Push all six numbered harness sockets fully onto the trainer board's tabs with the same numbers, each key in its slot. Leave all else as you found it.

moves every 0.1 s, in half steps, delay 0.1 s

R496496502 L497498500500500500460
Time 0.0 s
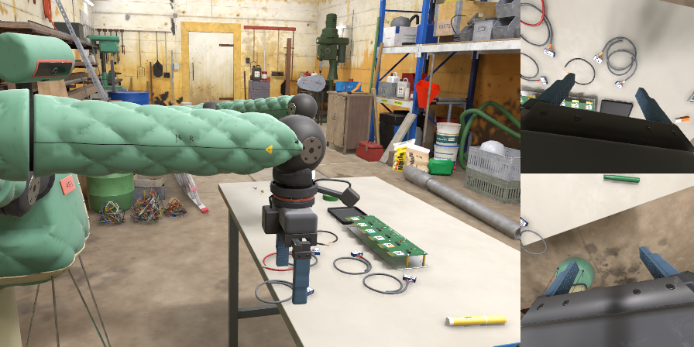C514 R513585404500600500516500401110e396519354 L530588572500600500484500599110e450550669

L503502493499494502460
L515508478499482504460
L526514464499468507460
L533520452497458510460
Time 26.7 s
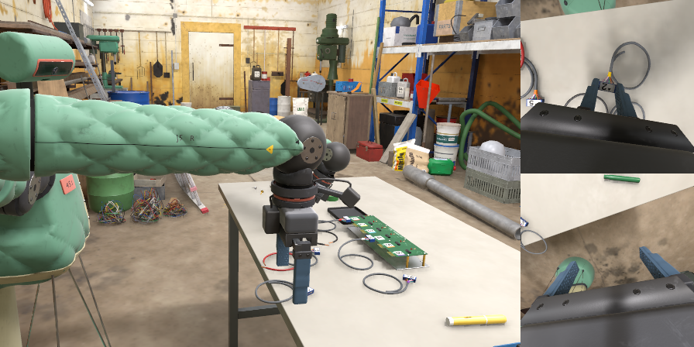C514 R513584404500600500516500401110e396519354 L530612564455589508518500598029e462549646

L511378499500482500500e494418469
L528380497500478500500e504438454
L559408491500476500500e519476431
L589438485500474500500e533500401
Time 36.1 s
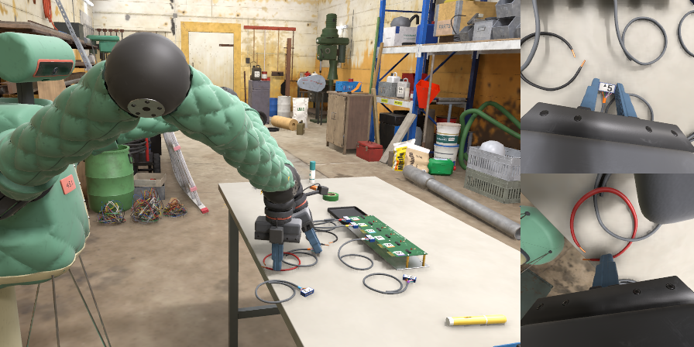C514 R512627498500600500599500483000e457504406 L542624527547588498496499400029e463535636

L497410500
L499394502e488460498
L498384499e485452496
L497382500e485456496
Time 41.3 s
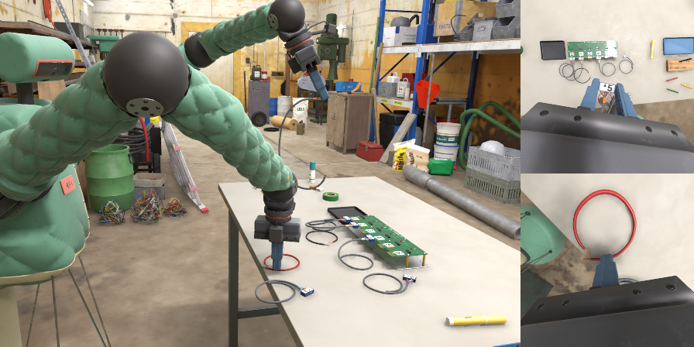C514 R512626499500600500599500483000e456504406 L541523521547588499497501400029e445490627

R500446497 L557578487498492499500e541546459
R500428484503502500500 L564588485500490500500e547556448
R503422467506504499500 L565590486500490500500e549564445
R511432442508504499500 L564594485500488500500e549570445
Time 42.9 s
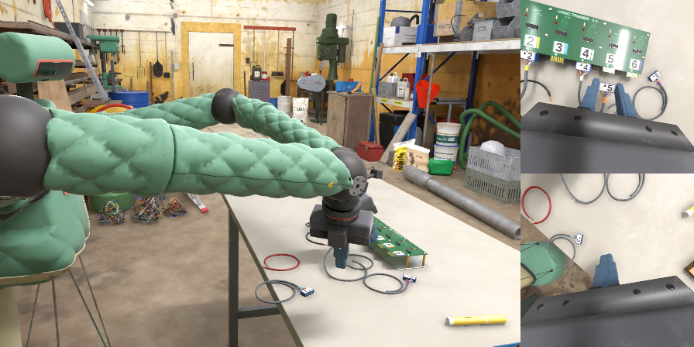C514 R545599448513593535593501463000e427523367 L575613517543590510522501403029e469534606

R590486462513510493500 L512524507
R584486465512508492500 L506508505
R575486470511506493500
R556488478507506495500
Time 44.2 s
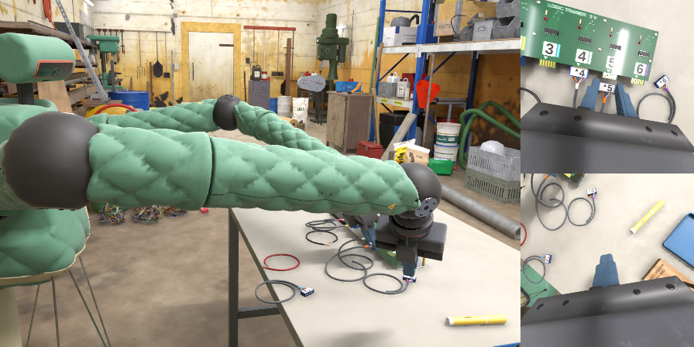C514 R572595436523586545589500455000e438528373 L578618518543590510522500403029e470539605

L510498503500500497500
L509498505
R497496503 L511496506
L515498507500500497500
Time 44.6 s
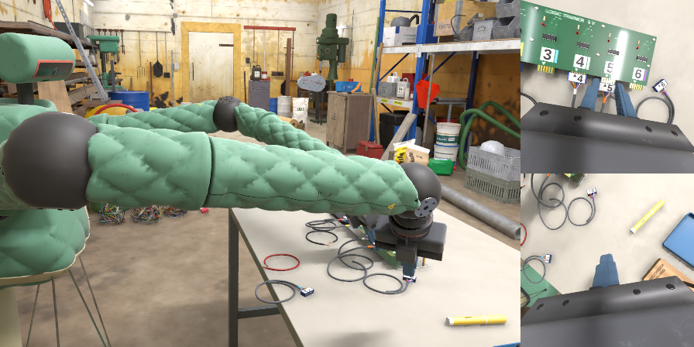C514 R571595436523586545589500455000e438528373 L581618519544589510522500402029e471540604

L518498507501500496500
L518498507502500494500
L512498504
R497496500
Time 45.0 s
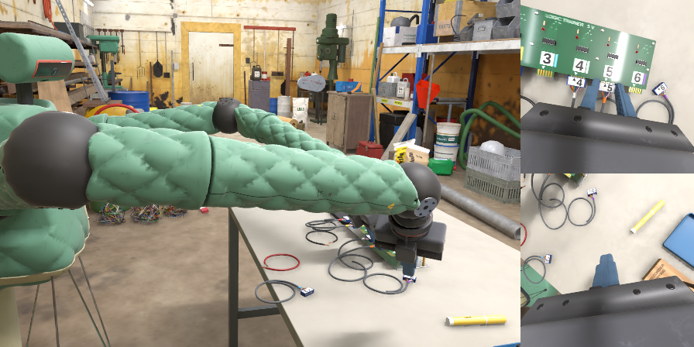C514 R571595436523586545589500455000e439528373 L582618519544589511523501403029e471541603

L505498504500500497500
L499498502498500499500
hold
L496498502
R496494502
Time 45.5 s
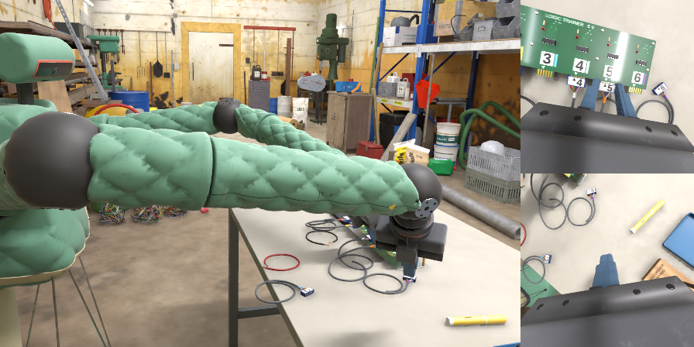C514 R572596436522586545589501455000e439528373 L582618519544589510523500403029e471541603

hold
hold
L497498500499500502510
L497498500499500502507
L497498500500500500500
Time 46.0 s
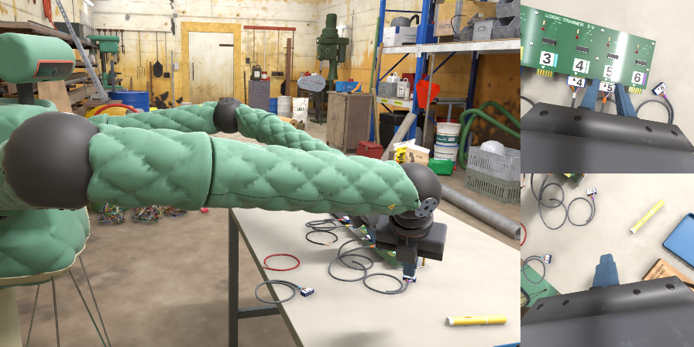C514 R572595436523586545589500455000e438528373 L582618519544589510523500403029e471541604

hold
L496486502e504506475
L497472503
L489456494500506500500
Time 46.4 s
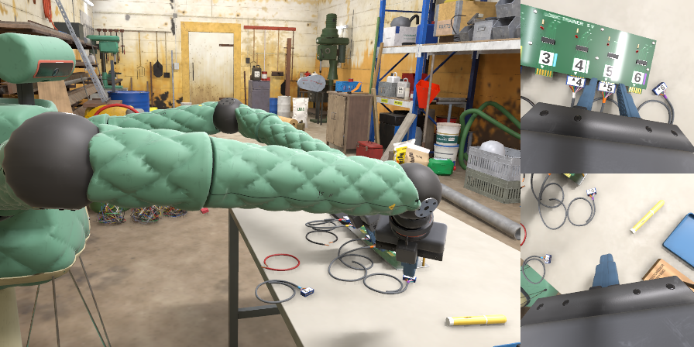C514 R572595436523586545589500455000e438528373 L582618519544589510523500403036e471540603

L477448484500516500500
L458452463501526498500
L435466443500534497500e497490503
L420486431498540499500e498496506
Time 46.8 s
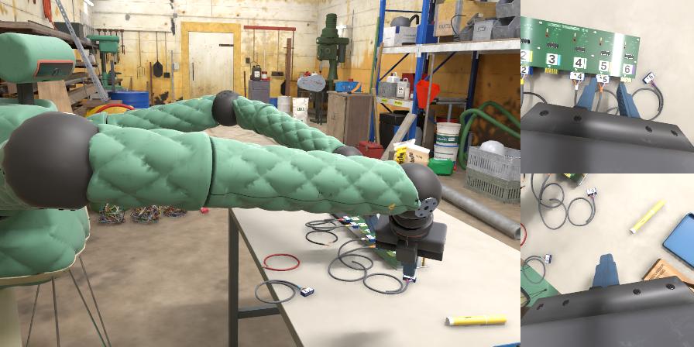C514 R572595436523586545589500455000e438528373 L577608515545589505512500401036e469535606

L415494424498546499500e500502503
L413498423500550497500
L412500421500550497500
L412502424500550500500e507524495
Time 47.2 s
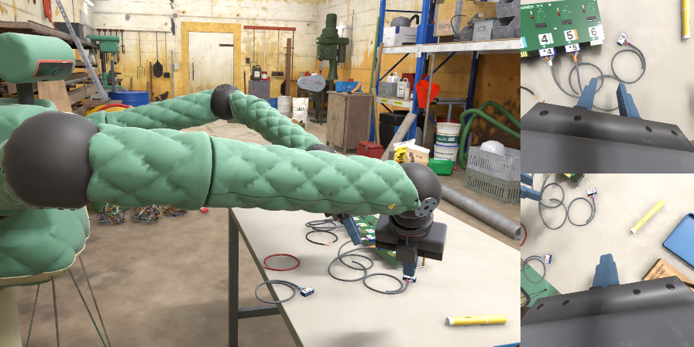C514 R572595436523586545589500455000e438528373 L560607499547588490478500402036e468531610

L412502421498550499500e507522488
L411506423498548499500e508528486
L412514424498546499500e511538483
L425528437497540500500e513546480
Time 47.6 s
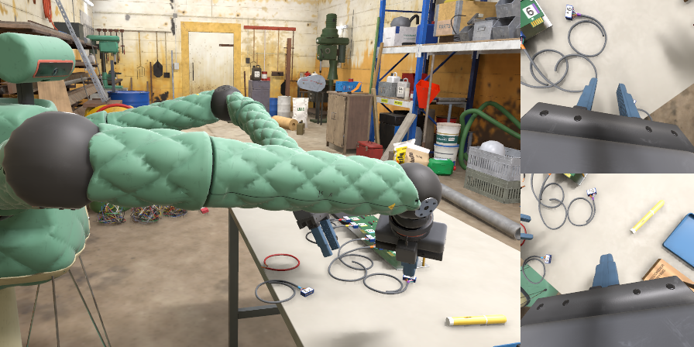C514 R572595436523586545589500455000e438528373 L541608482541587474445501416036e468532610

L447546457497532500500e514554483
L467552474498524499500e514556483
L483544489500514500500e511550486
L491530498e508536486
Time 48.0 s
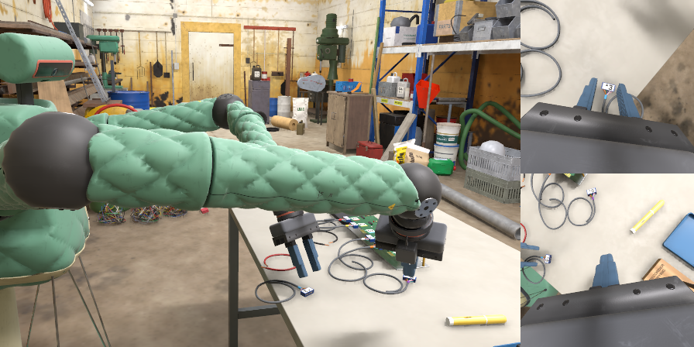C514 R572595436523586545589501455000e438528373 L530617472534587464426501432036e470540608

hold
hold
hold
hold
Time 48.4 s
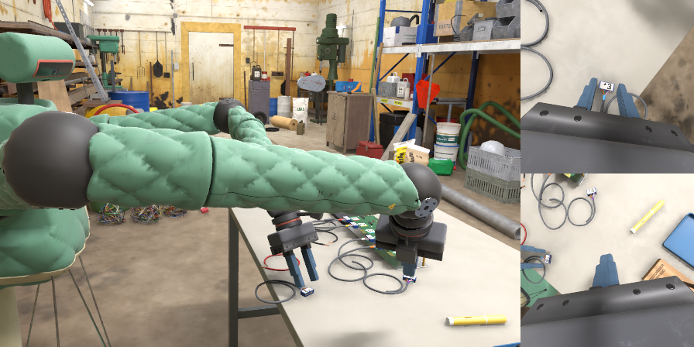C514 R572595436523586545589500455000e438528373 L529622471533587463425501434036e471542608

L498506499497502500500
L500514497
L500518500
L499514502
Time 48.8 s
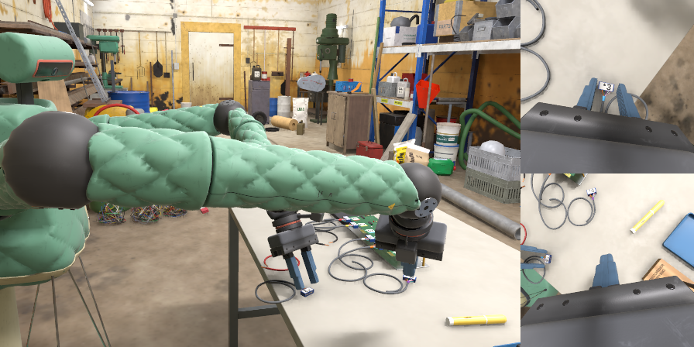C514 R572595436523586545589500455000e438528373 L529623471532587462424500435036e471544608

L496510502
L497504500498500499500
L497500500
hold
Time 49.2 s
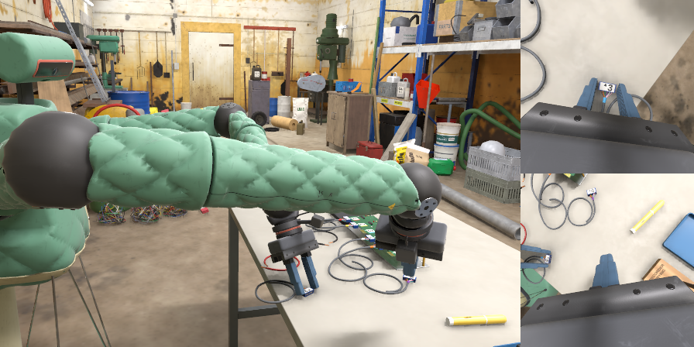C514 R572595436523586545589500455000e438528373 L529626471532587462424500435036e471546608

hold
L499496502500500500464
hold
hold
hold
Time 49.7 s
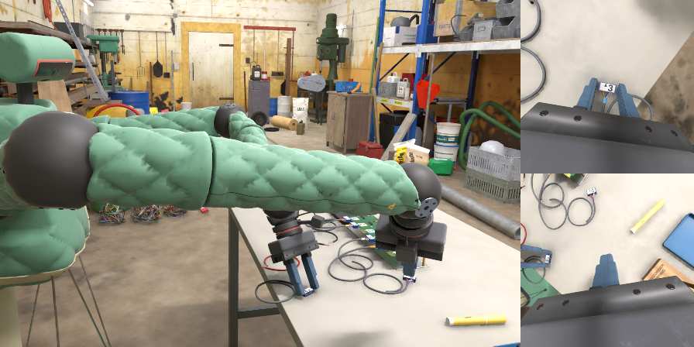C514 R572595436523586545589500455000e438528373 L529626471532587462424499435029e471546608

L496492502
L496476502
L497454500e498486493
L499426502e496472492
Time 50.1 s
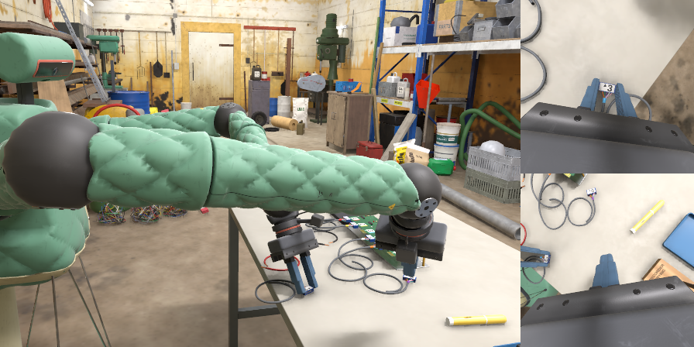C514 R572595436523586545589500455000e438528373 L529625471532586462424499435029e471545608

L499404502501498498500e493462492
L497386503500490500500e491454492
L499378504500482500500e487444487
L502372507500476500500e485438480
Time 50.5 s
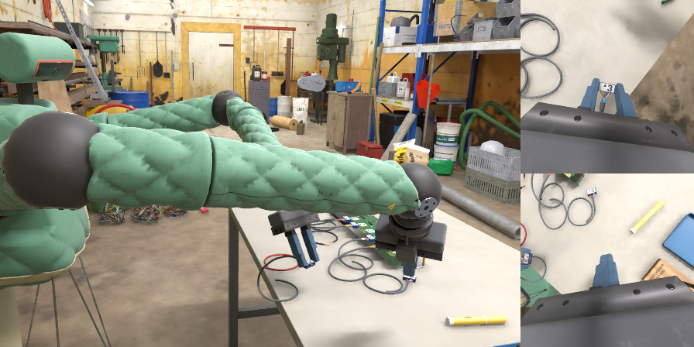C514 R572595436523586545589500455000e438528373 L529603471534586463427500431029e468530609

L504372511500470500500e482434478
L516382531502468501500e480440487
L529396557501466498500e480450502
L545434585500466500500e485472522
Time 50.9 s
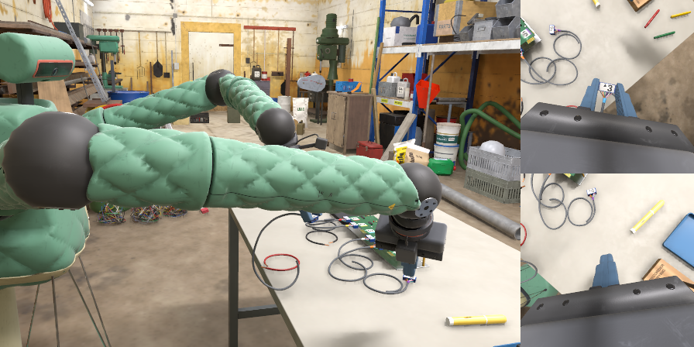C514 R572595436523586545589500455000e438528373 L531580474541587471442500419029e464517608

L557464605500464500500e491488531
L562490614500462500500e497502533
L558500610501464498500e497506529
L558504613503464500500e499510527
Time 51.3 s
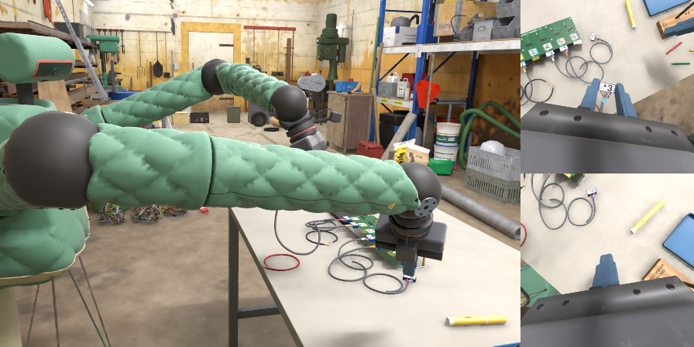C514 R572595436523586545589500455000e439528373 L543571494547587482465499406029e460511617

L558504610500464500500e501512521
L559508614500464500500e502514520
L556516612501464498500e506522515
R497496500 L553536607501466498500e511532512
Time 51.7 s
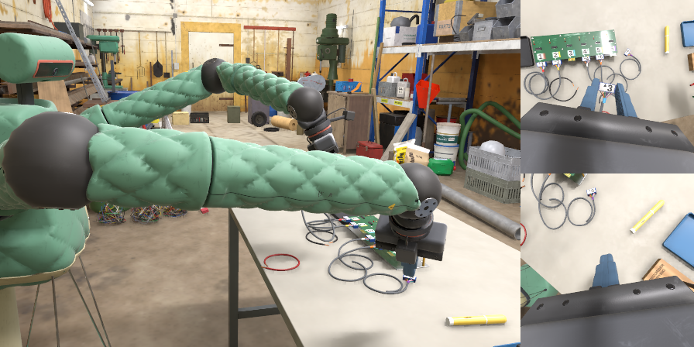C514 R572595436523586545589500455000e438528373 L556573518549587496491500400029e458511625

L546562593502468501500e517542504
L533588570500470500500e525552494
L519606546501474498500e528562487
L509614528501484498500e529566483
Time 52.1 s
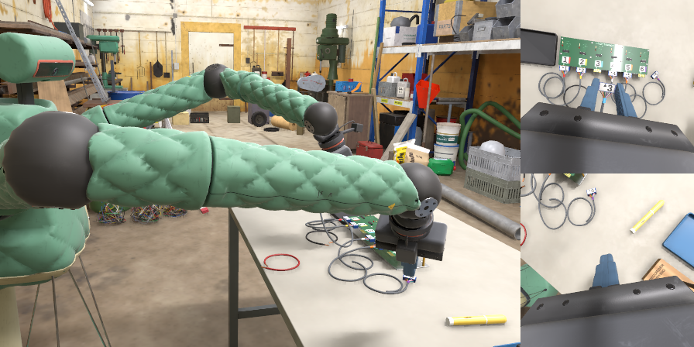C514 R572595436523586545589500455000e438528373 L567589538549587509518500402029e460519630

L506610518500492500500e527564483
L507594513
L508574512
L511548509
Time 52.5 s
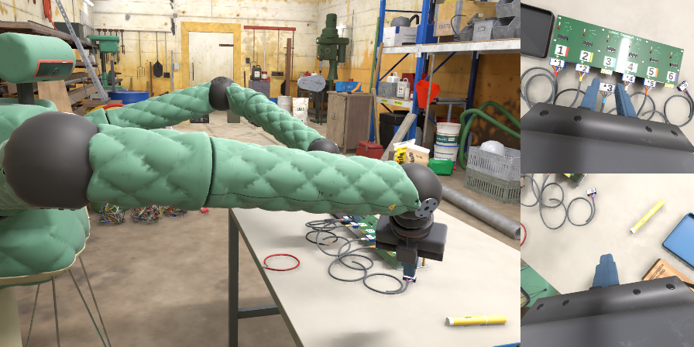C514 R572595436523586545589500455000e438528373 L569610542548587512524501403029e463527629

L512528507
R496496502 L507512503
L502502501
hold
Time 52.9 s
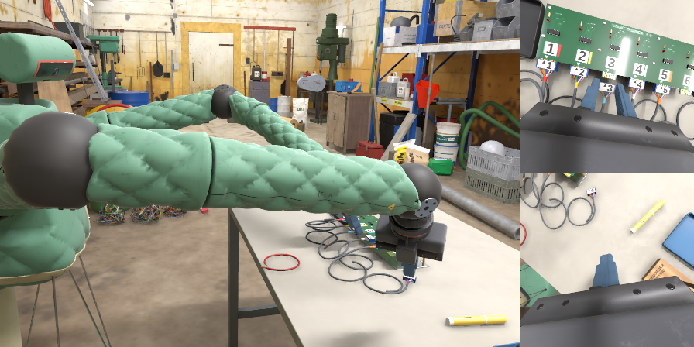C514 R572595436523586545589500455000e438528373 L572618543548587512524501403029e465532629

hold
L503496505499500502500
L508496506
L511496506497500500500
